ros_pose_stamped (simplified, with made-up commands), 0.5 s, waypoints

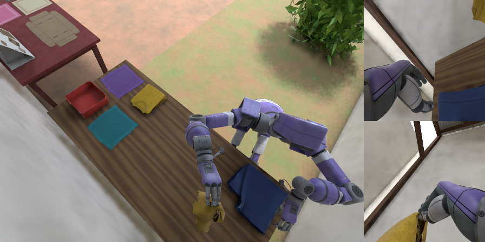R 657 -263 481, 77 41 -49, 43 23 87, 0, tips 14 39 125, 21 49 125, 5 51 126, -12 47 122. L 569 115 166, 31 0 -95, -95 0 -31, 47, tips 15 -16 124, 21 -78 125, 4 -78 125, -12 -78 122. Base. Camera 750 -400 1196, -43 -12 -89, -38 92 6
right_pose: {position: {x: 0.6571, y: -0.2633, z: 0.4807}, orientation: {x: 0.442, y: 0.740, z: 0.434, w: 0.260}}
right_gripper: {position: 0.0000}
right_thumb: {thumb_x: 0.0144, thumb_y: 0.0386, thumb_z: 0.1251}
right_index: {index_x: 0.0215, index_y: 0.0490, index_z: 0.1252}
right_middle: {middle_x: 0.0055, middle_y: 0.0509, middle_z: 0.1260}
right_ring: {ring_x: -0.0123, ring_y: 0.0472, ring_z: 0.1220}
left_pose: {position: {x: 0.5694, y: 0.1149, z: 0.1665}, orientation: {x: -0.697, y: 0.700, z: -0.111, w: 0.110}}
left_gripper: {position: 0.0473}
left_thumb: {thumb_x: 0.0150, thumb_y: -0.0157, thumb_z: 0.1243}
left_index: {index_x: 0.0208, index_y: -0.0776, index_z: 0.1251}
left_middle: {middle_x: 0.0037, middle_y: -0.0783, middle_z: 0.1248}
left_ring: {ring_x: -0.0124, ring_y: -0.0781, ring_z: 0.1217}
base: {forward: 0.0000, left: 0.0000, turn_left: 0.000}

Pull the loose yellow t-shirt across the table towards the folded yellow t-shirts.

right_pose: {position: {x: 0.6223, y: -0.2892, z: 0.5688}, orientation: {x: 0.454, y: 0.696, z: 0.467, w: 0.305}}
right_thumb: {thumb_x: 0.0195, thumb_y: 0.0749, thumb_z: 0.1065}
right_index: {index_x: 0.0183, index_y: 0.0274, index_z: 0.1146}
right_middle: {middle_x: 0.0050, middle_y: 0.0396, middle_z: 0.1198}
right_ring: {ring_x: -0.0123, ring_y: 0.0480, ring_z: 0.1220}
left_pose: {position: {x: 0.5691, y: 0.1154, z: 0.1661}, orientation: {x: -0.697, y: 0.700, z: -0.111, w: 0.110}}
left_gripper: {position: 0.0470}
left_thumb: {thumb_x: 0.0151, thumb_y: -0.0151, thumb_z: 0.1241}
left_index: {index_x: 0.0207, index_y: -0.0785, index_z: 0.1250}
left_ring: {ring_x: -0.0124, ring_y: -0.0782, ring_z: 0.1216}
base: {forward: 0.0002, left: 0.0000, turn_left: 0.000}
